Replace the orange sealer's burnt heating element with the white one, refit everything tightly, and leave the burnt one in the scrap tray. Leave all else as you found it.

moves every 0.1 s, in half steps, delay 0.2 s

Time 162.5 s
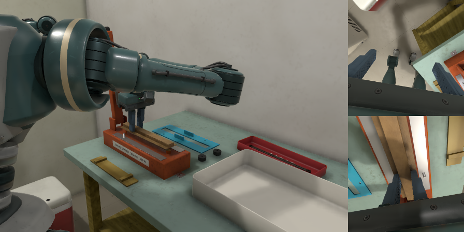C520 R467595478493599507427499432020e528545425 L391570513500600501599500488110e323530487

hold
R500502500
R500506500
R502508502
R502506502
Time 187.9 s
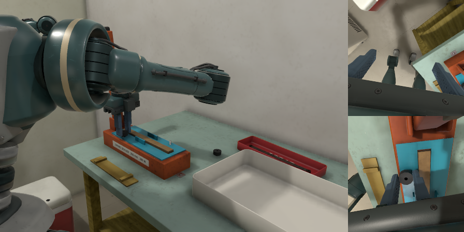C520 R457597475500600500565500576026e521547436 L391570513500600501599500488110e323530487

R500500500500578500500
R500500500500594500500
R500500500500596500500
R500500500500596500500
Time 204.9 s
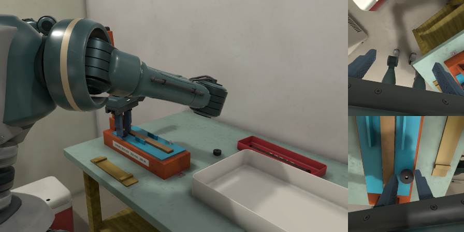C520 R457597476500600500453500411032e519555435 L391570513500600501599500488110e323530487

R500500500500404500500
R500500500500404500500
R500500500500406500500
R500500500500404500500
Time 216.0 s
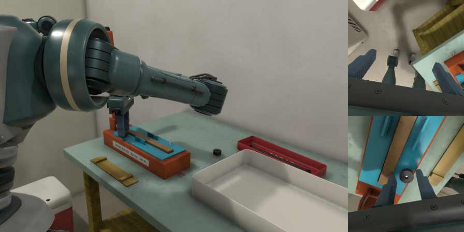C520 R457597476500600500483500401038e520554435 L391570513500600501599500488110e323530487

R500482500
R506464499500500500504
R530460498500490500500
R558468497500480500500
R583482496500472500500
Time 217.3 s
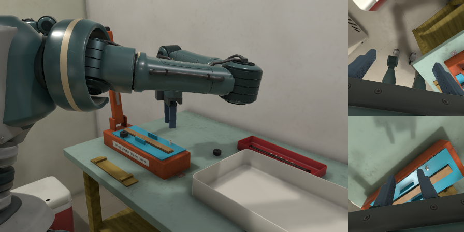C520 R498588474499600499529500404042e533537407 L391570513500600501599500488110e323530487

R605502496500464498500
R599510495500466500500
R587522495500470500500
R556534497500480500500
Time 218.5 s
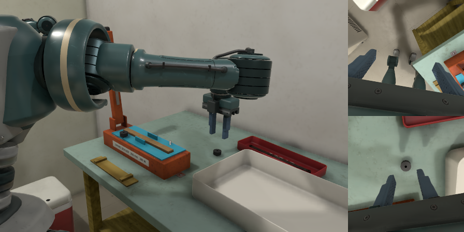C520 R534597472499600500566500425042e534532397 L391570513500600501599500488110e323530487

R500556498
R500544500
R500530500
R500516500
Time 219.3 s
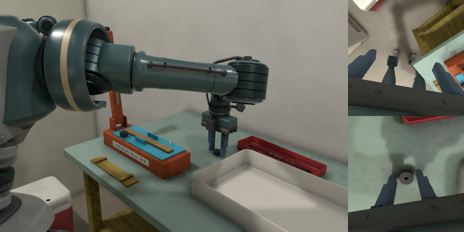C520 R534612472500600499566500425038e534536400 L391570513500600501599500488110e323530487

hold
hold
hold
hold
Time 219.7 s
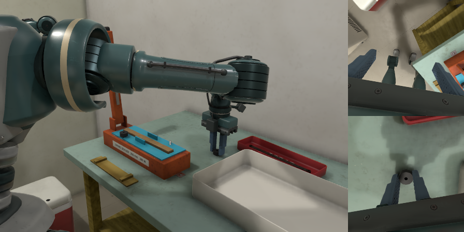C520 R534612472499600500566501425025e534535399 L391570513500600501599500488110e323530487

R500484500
R500468500
R500450500
R500434502
R498416502500498500500
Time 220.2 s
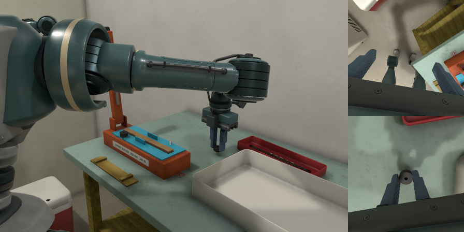C520 R534607472499600500566501425025e534534399 L391570513500600501599501488110e323530487

R494410499500494500500
R480434494498484500500
R467464490498472500500
R464488491500466500500
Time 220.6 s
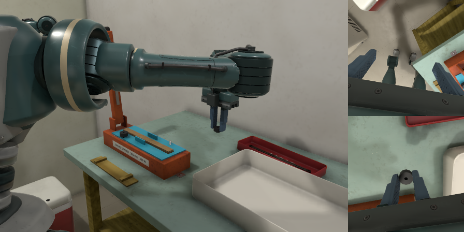C520 R533589472499600501569501427025e534531396 L391570513500600501599501488110e323530487

R461498489500464500500
R459500490500464500500
R461500489500466502500
R463500489498466502500
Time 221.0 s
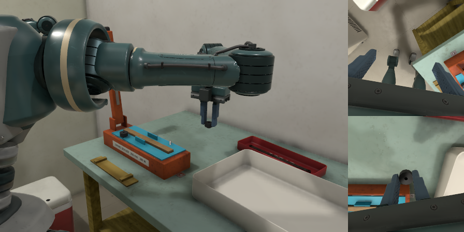C520 R524586469499600500585501448025e534529395 L391570513500600501599501488110e323530487

R461500489498466500500
R462500491500466500500
R462500491500466500500
R461500489500466500500
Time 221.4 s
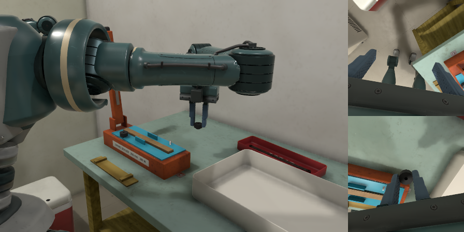C520 R516586467499600500596501472025e534529394 L391570513500600501599501488110e323530487

R461502489500466502500
R461500489500466502500
R463500489500466500500
R461500489500464500500
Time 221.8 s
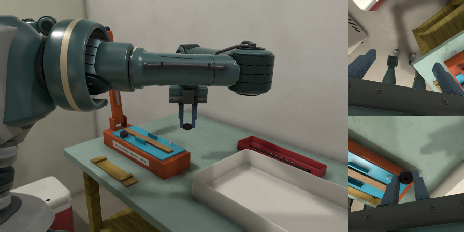C520 R508586465499600500600501498025e534529394 L391570513500600501599501488110e323530487

R462500491500466500500
R464506491500468500500
R468514492500472502500
R481526496500484502500
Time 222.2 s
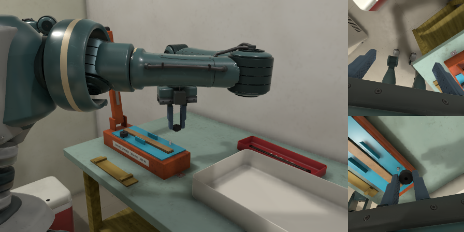C520 R499587462499600500597501524025e534530396 L391570513500600501599501488110e323530487

R494534499500494500500
R500524500
hold
hold
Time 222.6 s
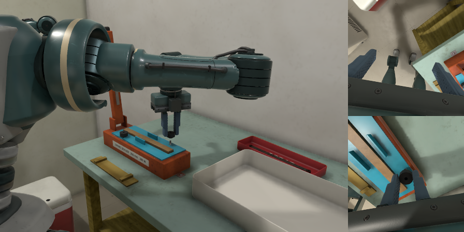C520 R496592462499600500594501535025e534532397 L391570513500600501599501488110e323530487

hold
R500502500
R500506500
R500508500
R498508500
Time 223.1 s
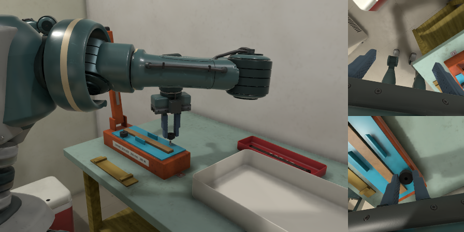C520 R496593462499600500594501534025e534532397 L391570513500600501599500488110e323530487

R498508498
R500506498
R502504500
R502502500498500500490
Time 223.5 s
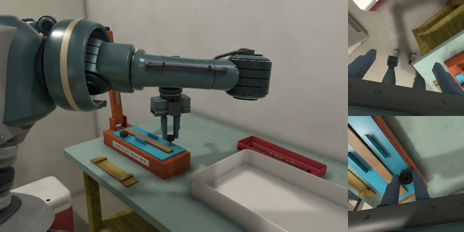C520 R495595461499600500594501534025e534532397 L391570513500600501599500488110e323530487

R500500500
hold
hold
hold
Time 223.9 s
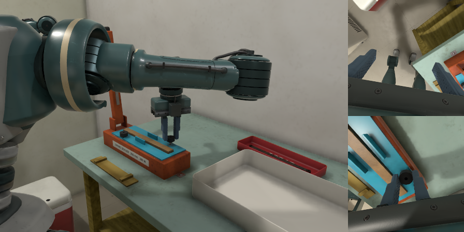C520 R496595462499600499594501534025e534533398 L391570513500600501599501488110e323530487

R500504500
R500508500
R500508500
R500508500
hold
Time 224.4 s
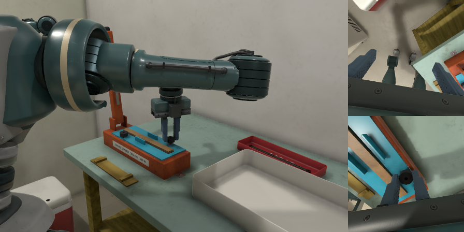C520 R496596462499600499594502534025e534533398 L391570513500600501599500488110e323530487

hold
hold
R500504500500542500500
R500504500500586498500
R500504500500600498500
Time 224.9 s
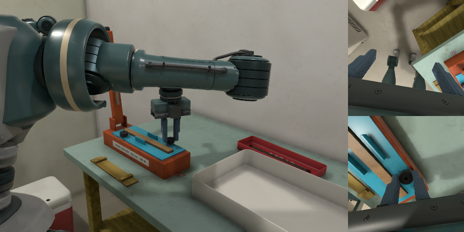C520 R495597462499600499594501534025e534533398 L391570513500600501599500488110e323530487

R500504500500602498500
R500504500500604498500
R500504500498604498500
R500504500498602498500
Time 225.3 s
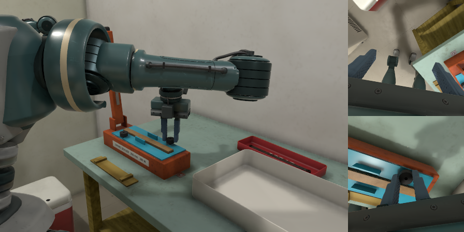C520 R495597462499600499597501475025e534533397 L391570513500600501599500488110e323530487

R500504500498602498500
R500504500498602498500
R500504500498602498500e503498504
R500504500498604500500
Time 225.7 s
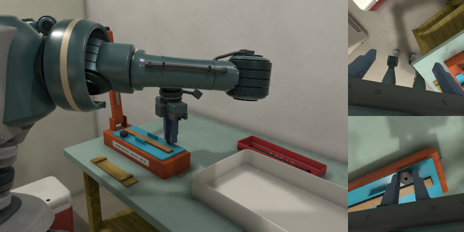C520 R496597461499600500543501410025e534533397 L391570513500600501599500488110e323530487

R500504500498604500500
R500504500498604500500
R500502500498604500500
R500502502496602501500
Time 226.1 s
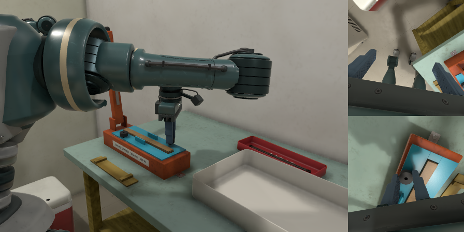C520 R496597461499600501468500405025e534532397 L391570513500600501599500488110e323530487

R500502502498604500500
R500502502498602502500
R500502502500602502500
R500502502500604500500
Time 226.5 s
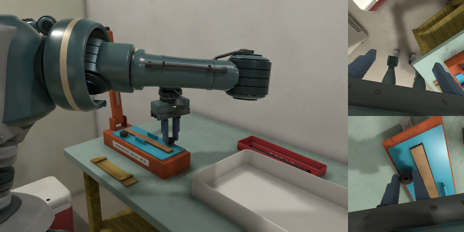C520 R496597461500600500411500455025e534533398 L391570513500600501599500488110e323530487

R500502502500604500500
R500502502500602500500
R500502502500602500500
R500502502500602500500
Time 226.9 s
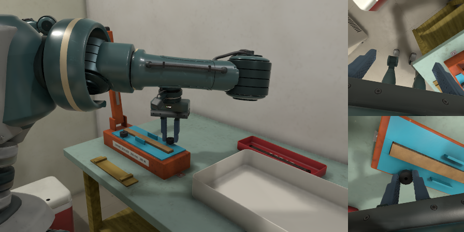C520 R495597461499600500405500531025e534533398 L391570513500600501599500488110e323530487

R500502502500600500500
R500502502500600500500
R502502502498602500500
R502502502498604498500
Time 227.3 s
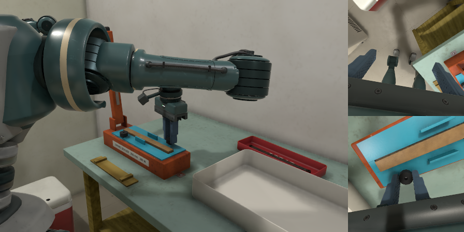C520 R495597461499600500453500588025e534533397 L391570513500600501599500488110e323530487

R502502500498602498500
R502502500498602500500
R502502500498594500500
R500502500498560500500
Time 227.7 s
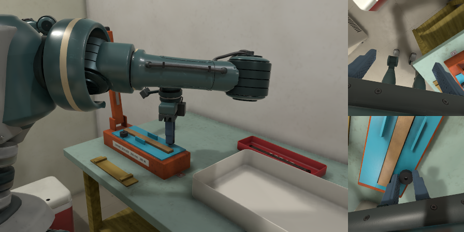C520 R495597461499600500529500596025e534533397 L391570513500600501599500488110e323530487

hold
hold
hold
R502502500498500500510
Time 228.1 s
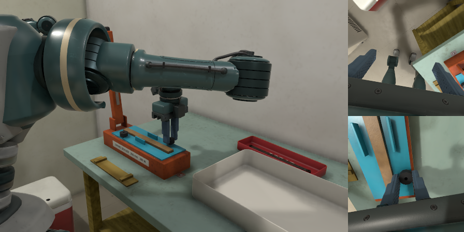C520 R495597462499600500568500573025e534533397 L391570513500600501599500488110e323530487

R502502500498500500508
hold
hold
R498500500500476500500
